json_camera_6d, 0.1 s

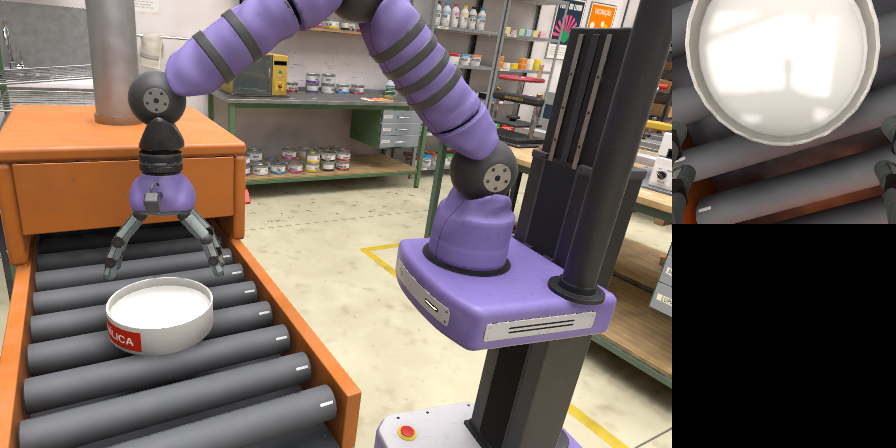R -262 66 735, -5 96 29, -98 1 -20, 126, tips 18 -78 144, 18 78 144, -18 78 144, -18 -78 144. Camera 485, 8 -93 -36
{"arm": {"position": [-0.262, 0.066, 0.735], "rotation": [0.193, 0.293, -0.936, -0.980, 0.007, -0.200], "gripper": 0.126, "thumb": [0.018, -0.078, 0.144], "index": [0.018, 0.078, 0.144], "middle": [-0.018, 0.078, 0.144], "ring": [-0.018, -0.078, 0.144]}}

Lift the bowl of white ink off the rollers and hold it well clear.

{"arm": {"position": [-0.282, 0.070, 0.729], "rotation": [0.271, 0.364, -0.891, -0.959, 0.022, -0.283], "gripper": 0.126, "thumb": [0.018, -0.093, 0.134], "index": [0.018, 0.092, 0.134], "middle": [-0.018, 0.092, 0.134], "ring": [-0.018, -0.092, 0.134]}}
